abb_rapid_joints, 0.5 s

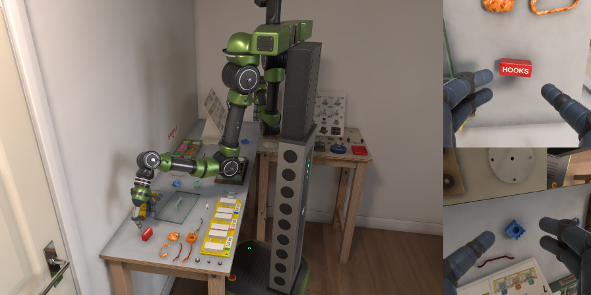R joints 56 -3 130 -6 -108 -164, 253 -472 156, -9 33 -94, -24 91 34, 48, tips 0 -33 145, 12 32 146, -12 32 147. L joints 53 5 108 -26 -82 -141, 316 607 91, 0 0 -100, -9 100 0, 53, tips 0 35 145, 12 -34 147, -12 -34 147. Torso joints 697. Base. Camera -421 1431 893, 40 -81 -42, -90 -43 -1
T_ROB_R: MoveAbsJ [56.4,-2.8,130.2,-6.4,-108.4,-164.3], vmax, fine, tool0;
T_ROB_R: g_MoveTo 48.1;
T_ROB_R: Set_thumb [0.0,-33.1,145.3];
T_ROB_R: Set_index [11.5,31.9,146.3];
T_ROB_R: Set_middle [-11.5,32.4,146.7];
T_ROB_L: MoveAbsJ [52.6,4.5,108.0,-26.2,-82.0,-140.8], vmax, fine, tool0;
T_ROB_L: g_MoveTo 52.6;
T_ROB_L: Set_thumb [0.0,35.4,145.3];
T_ROB_L: Set_index [11.5,-34.3,146.6];
T_ROB_L: Set_middle [-11.5,-34.3,146.6];
Set_torso [696.7];
Set_base [0.0,0.0,0.0];

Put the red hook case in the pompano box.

T_ROB_R: g_MoveTo 48.4;
T_ROB_R: Set_thumb [0.0,-33.4,145.3];
T_ROB_R: Set_index [11.5,32.2,146.3];
T_ROB_R: Set_middle [-11.5,32.4,146.6];
T_ROB_L: MoveAbsJ [52.6,3.2,106.0,-26.4,-78.7,-139.1], vmax, fine, tool0;
T_ROB_L: g_MoveTo 60.5;
T_ROB_L: Set_thumb [0.0,39.4,145.3];
T_ROB_L: Set_index [11.5,-38.2,146.6];
T_ROB_L: Set_middle [-11.5,-38.3,146.6];
Set_base [0.1,-0.1,0.0];
